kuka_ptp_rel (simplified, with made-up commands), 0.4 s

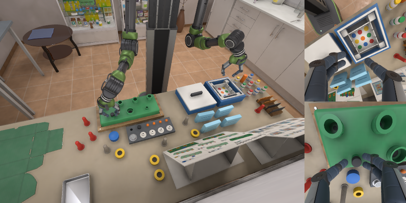R joints 13 17 79 -32 -80 -114, 574 -381 86, -1 7 -100, -22 97 7, 34, tips 0 -26 145, 12 25 147, -12 25 146. L joints 20 -6 129 -29 -93 -141, 397 390 217, 0 0 -100, 37 93 0, 44, tips 0 31 145, 12 -30 147, -12 -30 147. Torso joints 773. Base. Camera 1077 -208 814, -62 9 -78, 9 99 4

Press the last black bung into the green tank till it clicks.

R: PTP_REL {A1 -5.56, A2 0.54, A3 5.58, A4 -4.46, A5 -6.31, A6 0.91}
R: GRIP(34.0)
L: GRIP(44.5)
